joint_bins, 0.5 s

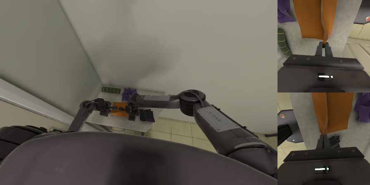R joints 61 -4 -111 72 -59 -31 74, 370 93 887, 16 3 -99, 99 -1 16, 2. L joints -16 22 5 99 -53 -64 -35, 373 303 886, 16 2 -99, -99 0 -16, 9. Torso joints 940. Base. Head 9 57. Camera 125 13 1637, 53 8 -84, 15 -99 0

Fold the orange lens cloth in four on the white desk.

104 118 115 102 144 144 118 0 119 129 120 103 140 139 115 0 128 128 128 128 128 128
